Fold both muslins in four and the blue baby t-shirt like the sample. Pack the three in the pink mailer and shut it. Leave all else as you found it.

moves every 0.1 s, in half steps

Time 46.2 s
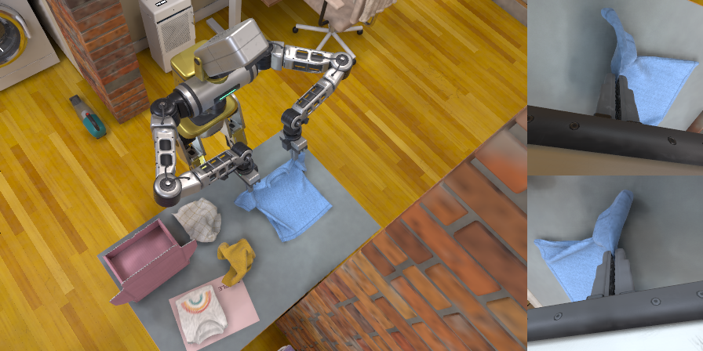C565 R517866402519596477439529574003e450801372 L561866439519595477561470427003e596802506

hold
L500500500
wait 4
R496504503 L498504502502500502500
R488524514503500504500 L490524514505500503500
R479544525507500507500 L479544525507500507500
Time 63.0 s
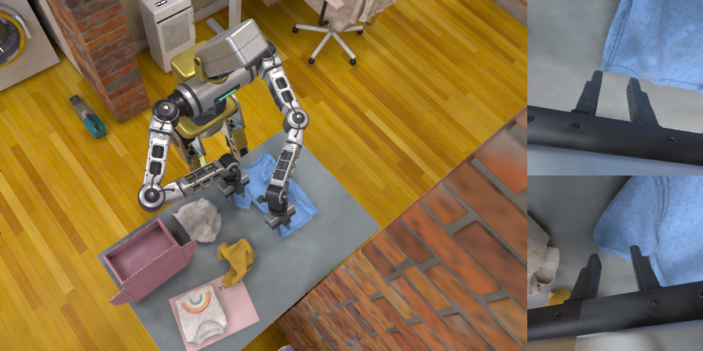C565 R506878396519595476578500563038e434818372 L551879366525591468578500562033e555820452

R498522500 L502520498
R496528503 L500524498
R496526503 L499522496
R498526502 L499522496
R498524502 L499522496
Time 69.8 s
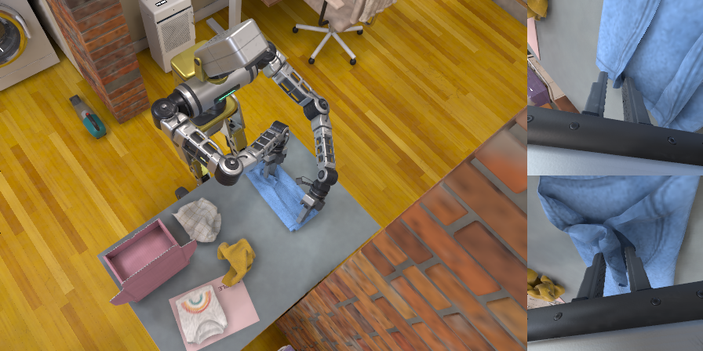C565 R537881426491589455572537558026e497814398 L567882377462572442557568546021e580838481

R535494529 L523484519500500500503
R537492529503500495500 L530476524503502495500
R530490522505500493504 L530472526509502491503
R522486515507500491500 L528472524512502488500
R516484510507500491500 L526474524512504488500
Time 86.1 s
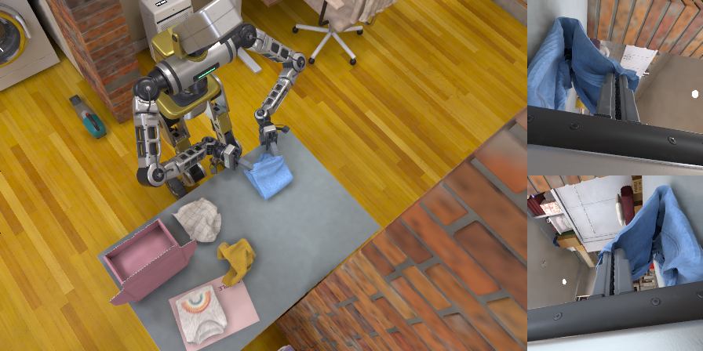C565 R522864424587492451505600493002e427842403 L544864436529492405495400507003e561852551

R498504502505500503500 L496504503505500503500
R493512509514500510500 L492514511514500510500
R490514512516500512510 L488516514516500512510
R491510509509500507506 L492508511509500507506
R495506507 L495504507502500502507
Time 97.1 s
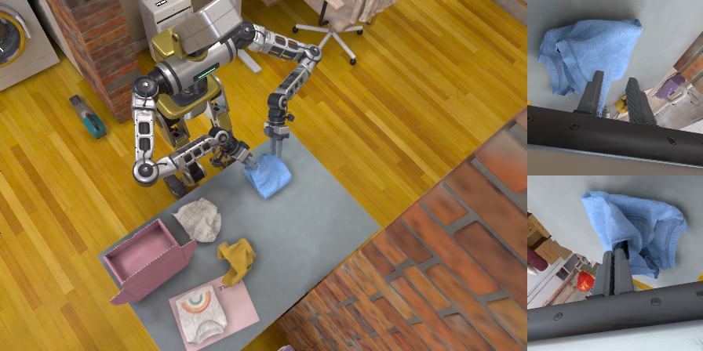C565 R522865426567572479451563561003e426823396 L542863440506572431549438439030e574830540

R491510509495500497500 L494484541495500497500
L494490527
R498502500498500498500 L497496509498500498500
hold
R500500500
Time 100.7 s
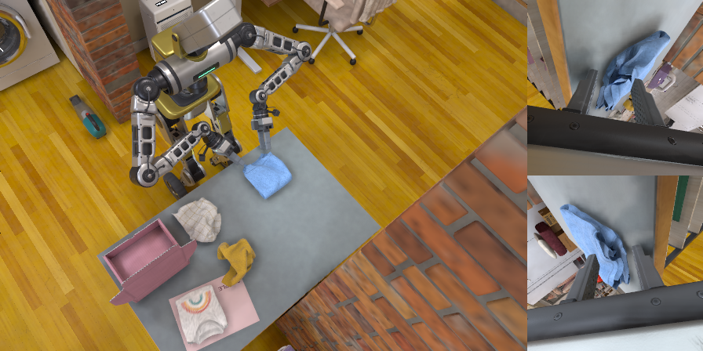C565 R509880437575555463463581545044e420842402 L533880455520554419536419454044e566843557

R523502480 L513502476
R527502478 L514502470
R527502478e513488494 L514502470
R525502478e513488494 L512502474
R520502483 L511500476
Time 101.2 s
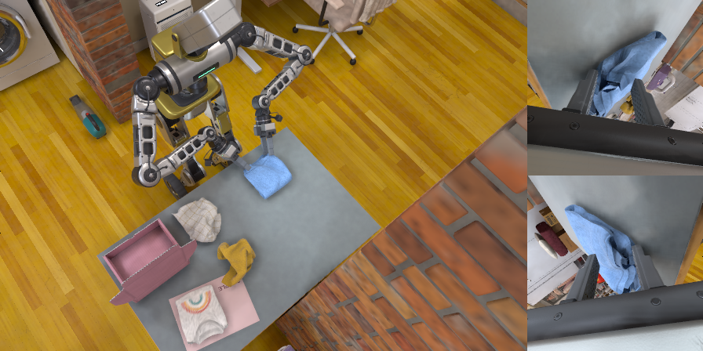C565 R515880431575554463463581545044e423839401 L536880448520555419536419454044e567844552

R519502481 L511500478
R513502490 L506500487
R505502495
hold
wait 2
R504504497500500500491 L502504498500500500491
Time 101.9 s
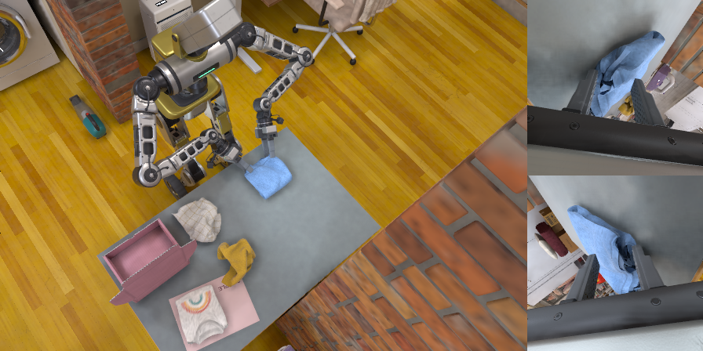C565 R517880430575555463463581545044e424839401 L537880446520555419536419454044e567844550

R505506495500500500483 L503506495500500500482
R507508495 L503506495
R504506497500500498491 L503504495500500500490
R502504498 L503504495
R501504496500500500491 L503506495500500500492
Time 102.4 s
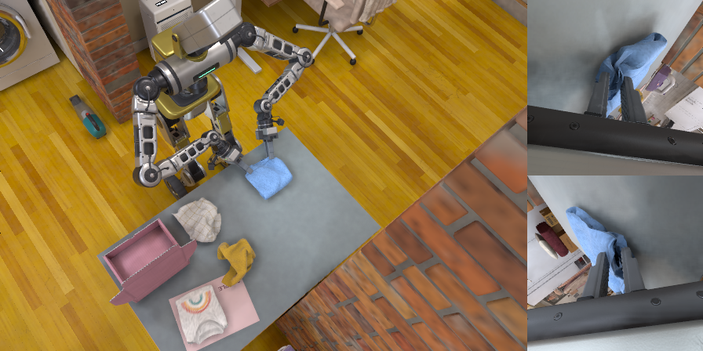C565 R518881429575554463464582545018e424839401 L538881445520555419536419454016e567845550

R503504495 L503506495
R504504497500500500495 L501504496500498500495
R504504497 L501504496
R503506495 L503506495500500500500
hold
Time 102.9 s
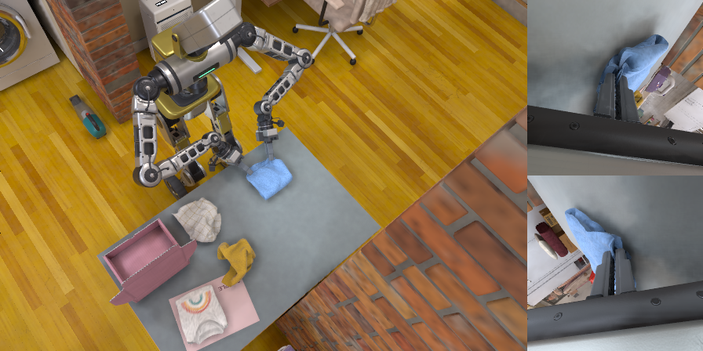C565 R519882428575554463464581545004e424839401 L539882444520554419536419455004e566845549

hold
hold
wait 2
R504488497505500503500 L504490497505500503500
R505476493509500507500 L505476493509500507500
R507468491511500508500 L506468489511500508500
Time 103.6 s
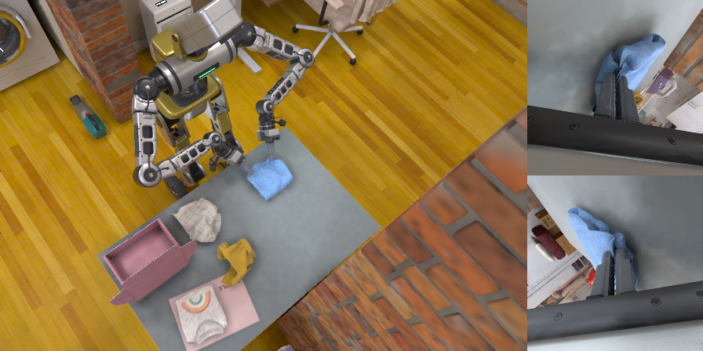C565 R519879426573558465461578549004e424837400 L540879443518559421539422451004e568843547

R507466491511500508500 L506464489509500509500
R510462488512500510500 L508462489512500510500
R512458486514500512500 L512460486514500512500
R513454482516500512500 L513454480516500512500
R513454482514500512500 L513456480516500512500
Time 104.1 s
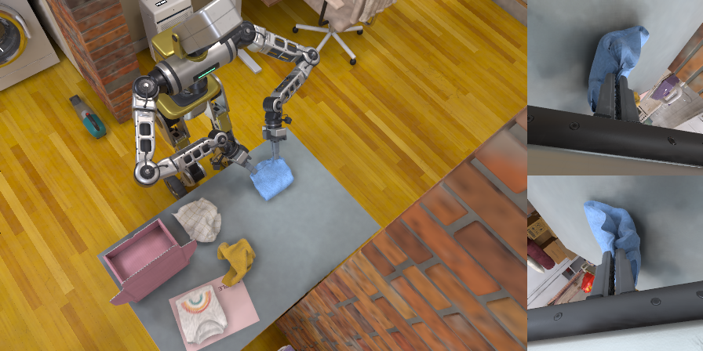C565 R522868423567569473454567558004e426827397 L543868439512569429546433442004e572835541

R510472488509500507500 L508472489509500509500
R503490495 L504490497
R500500500 L500498500
hold
hold
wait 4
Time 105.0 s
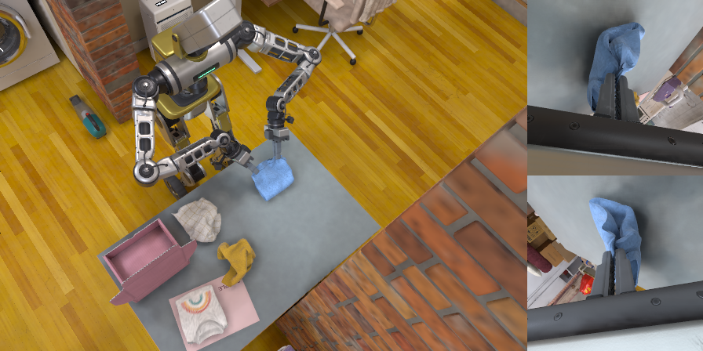C565 R523866422566571475452565559004e427823396 L543866438510572431548436440004e573832538

R510476484507502507500e509468495 L512476486507500505500
R520450473514502512500 L522450474514500510500
R519434475516500512500 L521436477516500512500
R510434484516498512500 L512434486516500512500e507454465
R501430496514500510500 L501430496514500512500e506454471
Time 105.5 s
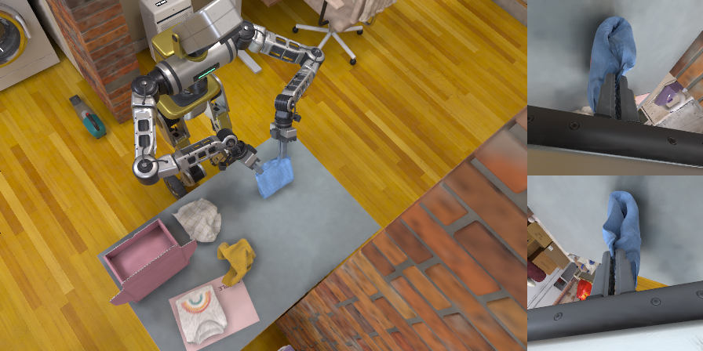C565 R526853417559579483447554566004e429813394 L547853433504579439553446434004e575823531

R495428505511500508500 L494428503512500510500e505458477
R488428512509500509500 L488428512509500509500e504462483
R480424517509500509500 L481424519509500509500e502462484
R474422526511500508500 L472422528511500508500e502458486
R470426531511500508500 L468426531511500506500e500454484
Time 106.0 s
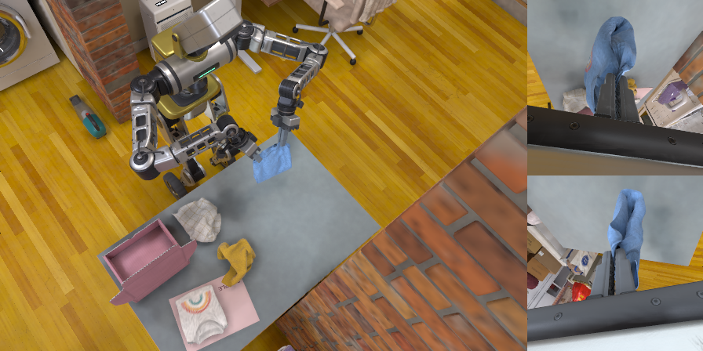C565 R522833421553585491444543571004e430802394 L543833437497585447557458429003e576812526

R479454521 L477454522507500505500
R493484507
hold
hold
hold
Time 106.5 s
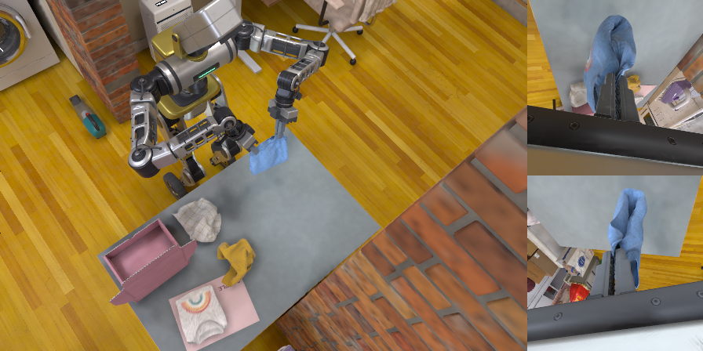C565 R520827423551586493443539572004e430798395 L540827440495586450558461428003e576808525

hold
hold
hold
hold
hold
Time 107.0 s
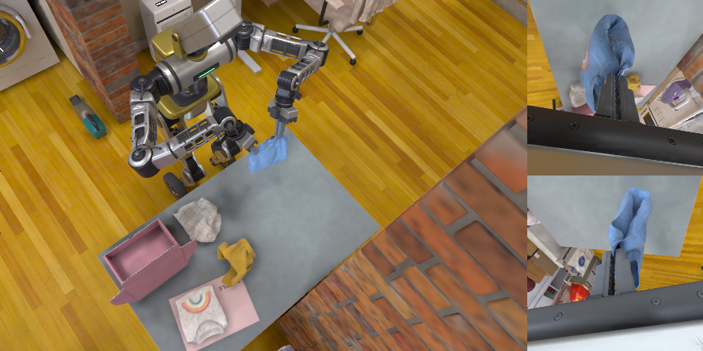C565 R520827423551586493443540572004e430798395 L540827440495586449558461428003e576808525

B500500495
B501500488
B501500479
B501500472
L498500498 B501500464
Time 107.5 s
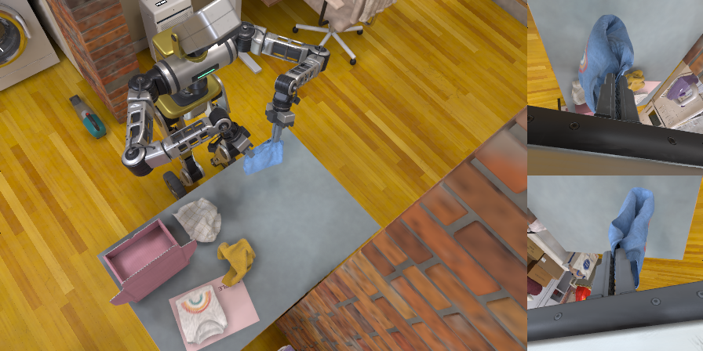C565 R515827419550586490447540575004e423799396 L536827435492586450554461425003e576808518

B502500457
R498500498 B502500450
B502500444
B503500438
B503500432
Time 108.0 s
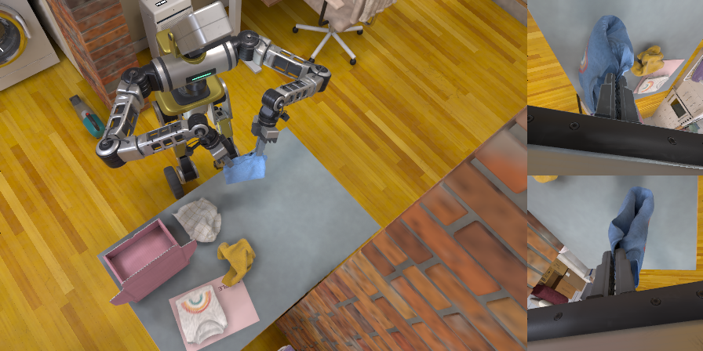C565 R495827408547586481462540584004e401799403 L519827419483586452538461416003e575808492

B503500428
B503499425
L498498500 B503499422
B503500419
R498500500 B503500418
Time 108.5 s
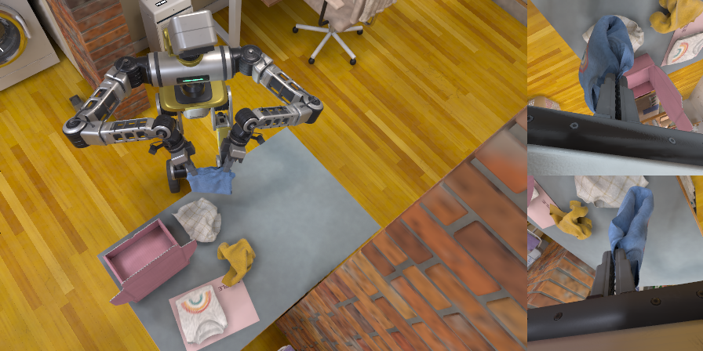C565 R464827399540586468488539591004e372799421 L490827402470586460512461409003e564808456

L500500500500502500500 B504500418
L500500500 B504500418
B503500419
B503500420
B503500423
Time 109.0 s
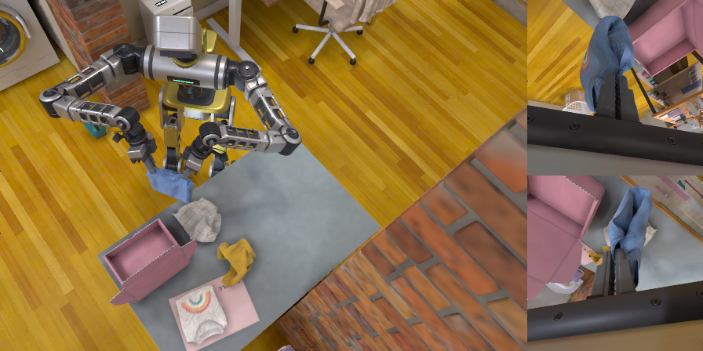C565 R429827400528586457517539590004e349799449 L455827395458586471483461409003e543808423

B503500427
B503499431
B503499436
B503500441
L502500500 B502500448
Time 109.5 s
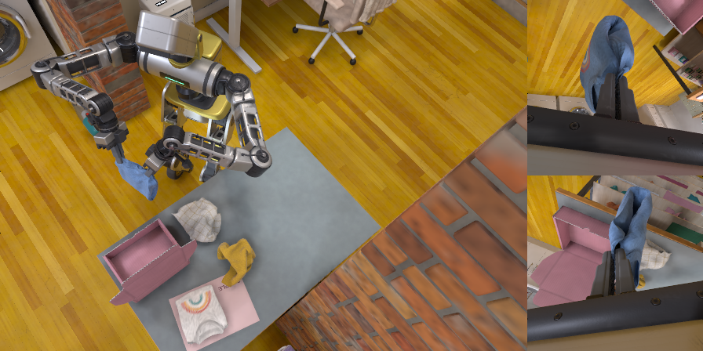C565 R401827408516586452539539583004e336799477 L425827397453586483460461417003e517808402

R502500498 B502500454
B501500461
R502500500 B501500469
B501500477
L502500500 B501500484
